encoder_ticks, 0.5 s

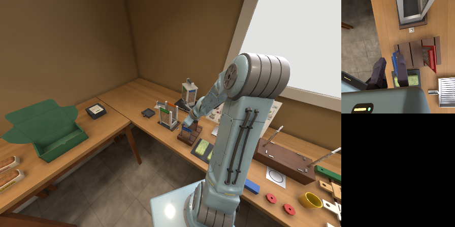R joints 36 19 15 127 43 32 68, 486 -88 185, 40 31 -86, 61 -79 0, 27. Torso joints 510. Base. Head -17 41. Camera 20 159 706, 72 -22 -66, -30 -95 0
2457,2262,2223,3495,2533,2415,2816,27,510,0,0,2048,1850,2516

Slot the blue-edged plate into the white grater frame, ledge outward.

2501,2252,2224,3533,2555,2419,2751,27,510,0,0,2048,1850,2516
